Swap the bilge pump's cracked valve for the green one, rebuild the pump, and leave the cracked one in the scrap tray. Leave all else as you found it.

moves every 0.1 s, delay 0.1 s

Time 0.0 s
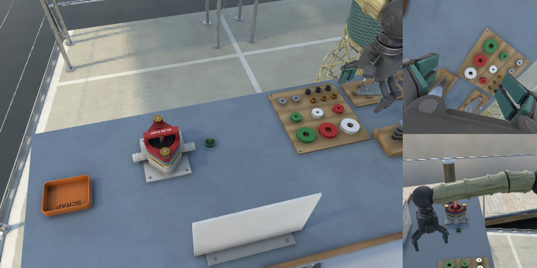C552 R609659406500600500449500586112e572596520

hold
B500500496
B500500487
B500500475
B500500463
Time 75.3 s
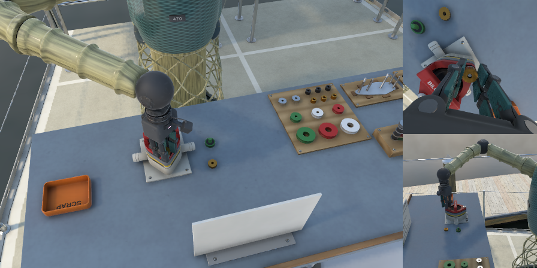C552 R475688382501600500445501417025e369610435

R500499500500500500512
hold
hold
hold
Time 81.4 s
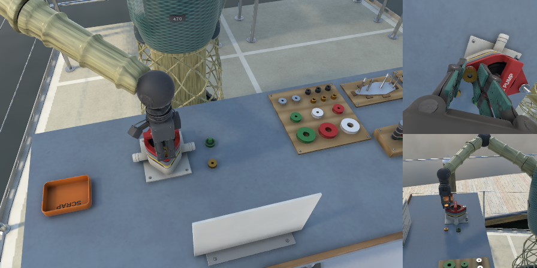C552 R475688382500600500455500589025e374596437

R500499500500448500500
R500499500500449501500
R500499500500450501500
R500499500500449500500
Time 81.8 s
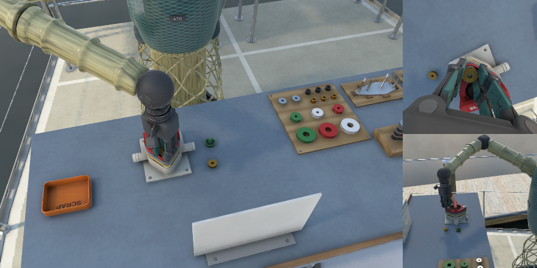C552 R475688382500600499405500531025e371602436

R500499500500450500500
R500499500500450501500
R500499500500450501500
R500499500500453501500
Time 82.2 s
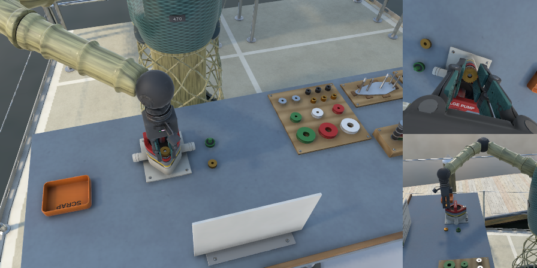C552 R475688382501600500410500456025e369607435

R500499500500458501500
R500499500500471500500
hold
R500499500500498501500
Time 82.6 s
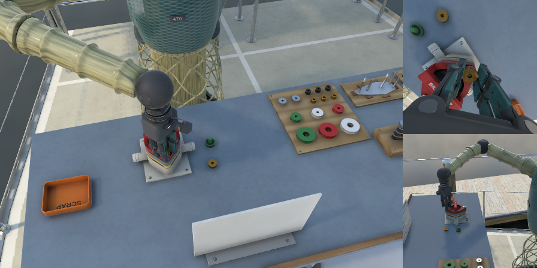C552 R475688382501600500444501417025e368610435

hold
R500499500500500500512
hold
hold
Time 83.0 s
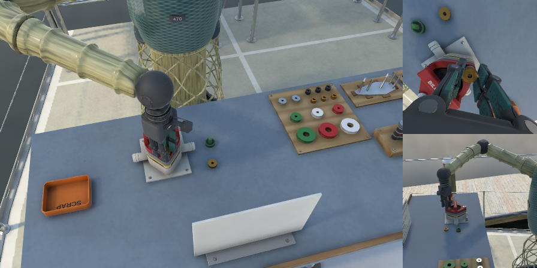C552 R475688382501600500445501417037e368610435

hold
hold
R500500500500510501500
R500500500500525501500
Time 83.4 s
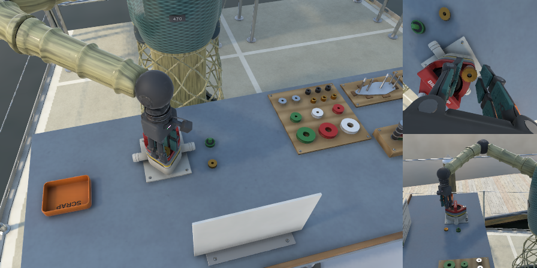C552 R475688382501600500443500418037e369609435

R501500501500538500500
R501500501500546500500
R500499500500550500500
R500499500500551500500
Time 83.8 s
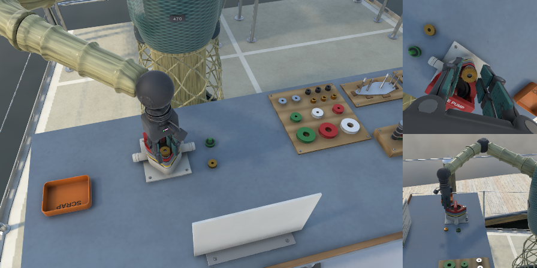C552 R475688382500600500406500465037e370605435

R500500500499550500500
R501500500499550500500
R501499501500550500500
R500499501500551500500
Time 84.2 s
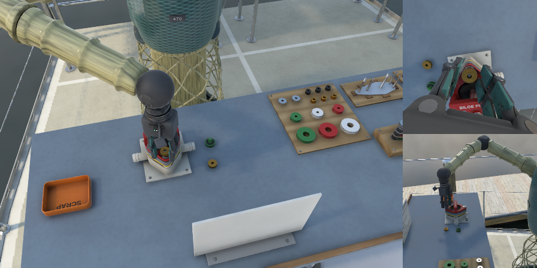C552 R475688382500600500408500540037e373599437

R500500500500550500500
R500500500500552500500
R500499500500553500500
R501499501500553500500
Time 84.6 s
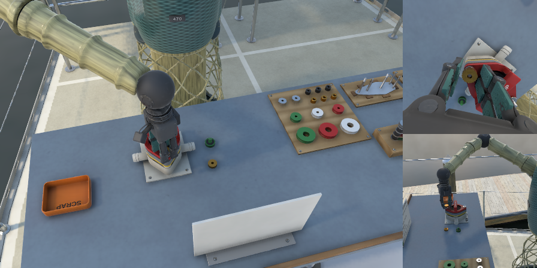C552 R475688382499600500463500593037e375593438

R501499500499553500500
R500500500500553500500
R500500500500553500500
R500500501500553500500
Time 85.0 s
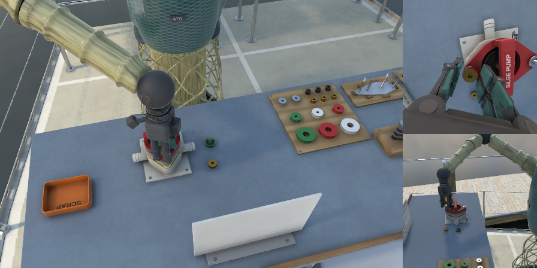C552 R475688382500600500541500591037e380586440

R501499501499553500500
R500499500499553500500
R500499500500553500500
R500500500500553500500
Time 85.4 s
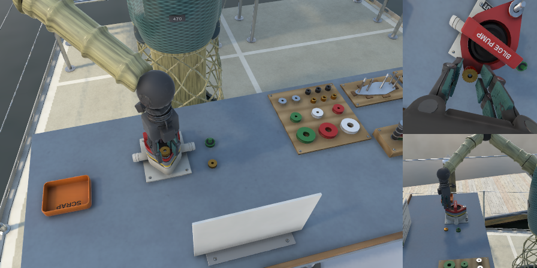C552 R475688382500600500595500533037e386578443

R501500501500553500500
R501499501500553500500
R500500501500553500500
R500500500500553500500e526477511
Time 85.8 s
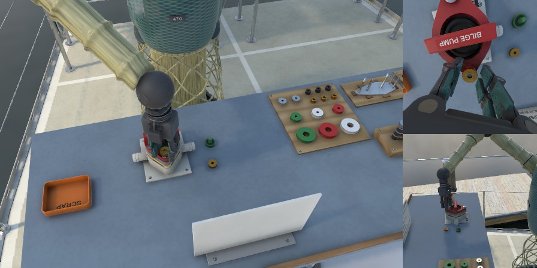C552 R475688382500600500589500454037e394569447

R500500500500551500500
R501499500500545501500
R500499500500535501500
R500500500500518500500
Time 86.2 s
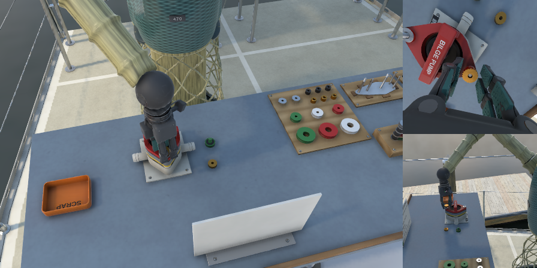C552 R475688382500600500536500407037e405561451

hold
hold
R500499500500499500463
hold
